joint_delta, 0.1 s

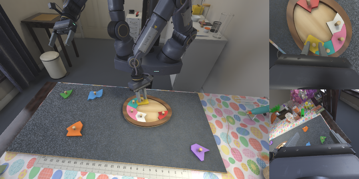R joints 47 -19 -24 132 67 45 77, 290 -459 294, 85 -9 -52, -25 -94 -25, 110. L joints -45 59 -3 106 -54 41 132, 392 -25 45, 26 24 -94, 67 -75 0, 30. Torso joints 500. Base. Camera 870 -42 593, -71 -4 -71, -8 100 3

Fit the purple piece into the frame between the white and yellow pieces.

L506478509505505515482500 B500500500
